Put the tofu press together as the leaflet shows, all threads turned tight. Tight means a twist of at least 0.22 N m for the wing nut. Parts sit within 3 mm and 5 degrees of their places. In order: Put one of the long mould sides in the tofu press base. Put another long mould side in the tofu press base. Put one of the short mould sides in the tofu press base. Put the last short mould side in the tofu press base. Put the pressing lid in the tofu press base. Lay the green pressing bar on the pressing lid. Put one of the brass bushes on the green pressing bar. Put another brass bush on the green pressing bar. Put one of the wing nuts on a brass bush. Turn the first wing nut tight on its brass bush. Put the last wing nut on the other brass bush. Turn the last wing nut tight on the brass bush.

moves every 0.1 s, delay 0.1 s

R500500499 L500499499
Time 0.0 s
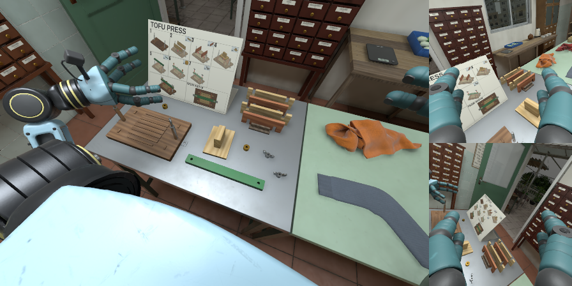C558 R565521298448507585577460550112t519434631i519566631m481566631r481434631e605591233 L458562345584507553551520416112t519566631i519434631m481434631r481566631e427612264 E528558

R500498499 L500498499
R500494499e500494500 L500494499e500494500
R499487499e500487500 L499487499e500487500
R499480498e499480499 L499479499e501479499
R499473498e500473500 L499473499e500474501
R500466498e503467503 L500467499e497471503
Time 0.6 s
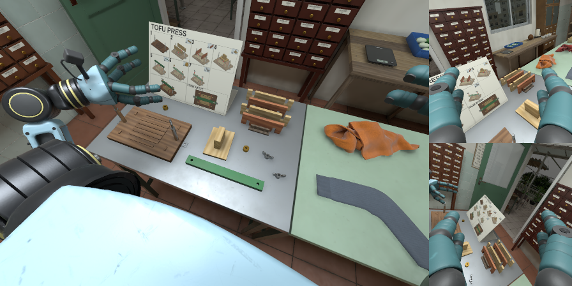C558 R565521298448507585577460550112t519434631i519566631m481566631r481434631e605590233 L458562345584507553551520416112t519566631i519434631m481434631r481566631e427612264 E528558

R500466499e503466503 L500466499e496471504
R500468499e502468502 L500467499e497471503
R499470499e501471501 L500470499e499472501
R499471498e500472500 L499471498e500472500
R499472498e499473500 L499472498e501472499
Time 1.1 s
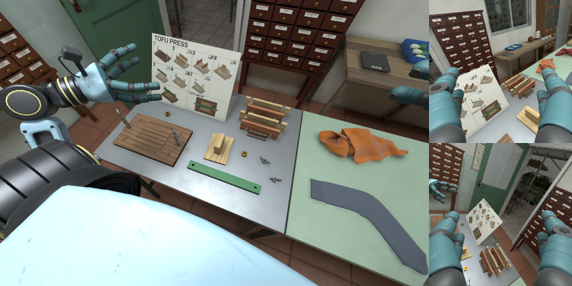C558 R565519298448507585577460550112t519434631i519566631m481566631r481434631e606589234 L458560345584507553551520416112t519566631i519434631m481434631r481566631e426612265 E528558

R500472499e499473499 L499472498e501472499
R500472499e499473500 L500472499e501472500
R500471499e500472500 L500472499e500472500
R500472499e500472500 L500472499e500472500
R500472498e500473499 L500472499e500472500
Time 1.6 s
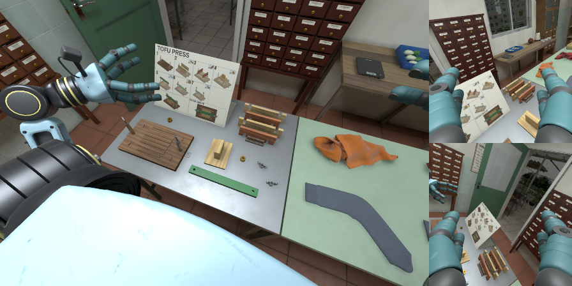C558 R565519298448507585577460550112t519434631i519566631m481566631r481434631e606589234 L458560345584507553551520416112t519566631i519434631m481434631r481566631e426612265 E528558

R499472498e500473499 L500472499e501472500
R499472498e500472500 L500471499e500472500
R499472499e499473500 L499472499e501472500
R500473499e499474499 L499473499e501472499
R500476499e497477497 L499476499e503473496
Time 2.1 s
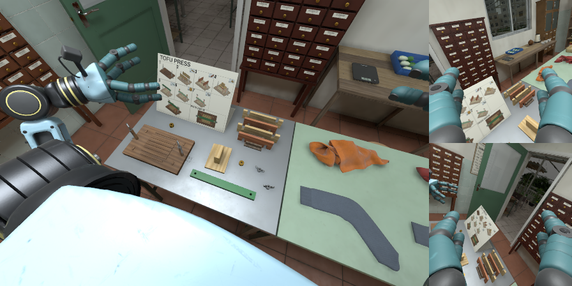C558 R564520298448507585577460550112t519434631i519566631m481566631r481434631e606589234 L458560345584507553551520416112t519566631i519434631m481434631r481566631e426612265 E528558

R500481498e496482497 L500481499e504477495
Re497489498
hold
hold
hold
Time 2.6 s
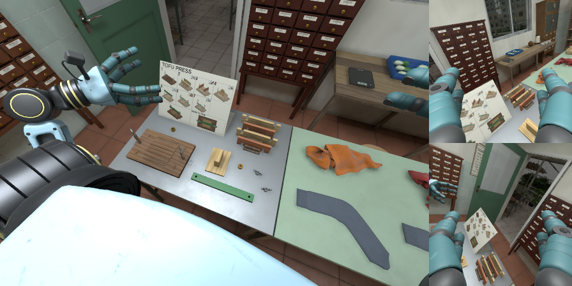C558 R565521298448507585577460550112t519434631i519566631m481566631r481434631e605591233 L458562345584507553551520417112t519566631i519434631m481434631r481566631e427612264 E528558

hold
hold
hold
B499503500
R499499499 B496513500
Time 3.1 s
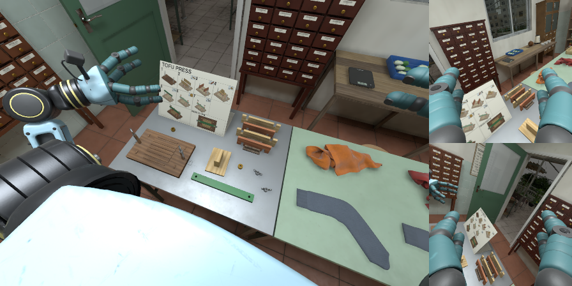C558 R565521298448507585577460550112t519434631i519566631m481566631r481434631e605591233 L458562345584507553551520416112t519566631i519434631m481434631r481566631e427612264 E528558

B491527500
B487538500
B485542500
B487537500
L501499498 B492524500
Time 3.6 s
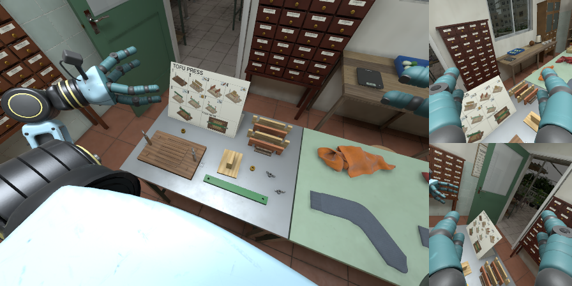C558 R564521298448507585576460551112t519434631i519566631m481566631r481434631e608590233 L457562345584507553551520417112t519566631i519434631m481434631r481566631e430612263 E528558

B498509502
B504501510
B511501522
B517504535
B522508547
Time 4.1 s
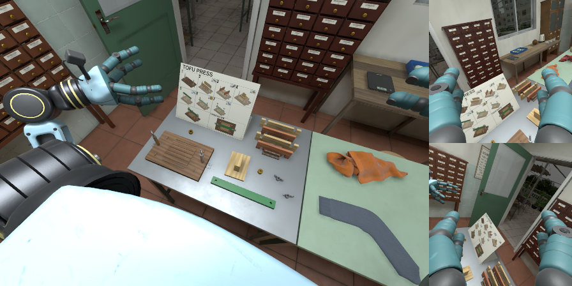C557 R565521298448506585577461550112t519434631i519566631m481566631r481434631e602591233 L458561345584507553551521417112t519566631i519434631m481434631r481566631e425612266 E528558

B526511558
B529512566
B532513572
B534513575
B535513577
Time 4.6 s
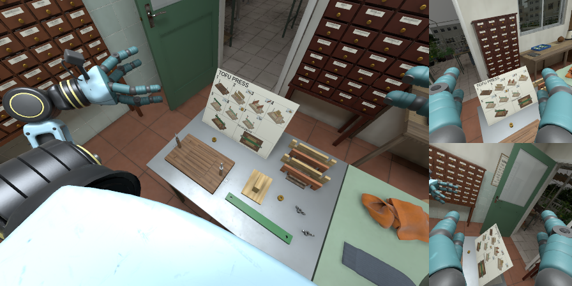C558 R564521298448507585577460550112t519434631i519566631m481566631r481434631e605590228 L458562345584507553551520416112t519566631i519434631m481434631r481566631e428612264 E528558

B534513576
B532513573
B530512567
B526510559
B522508548
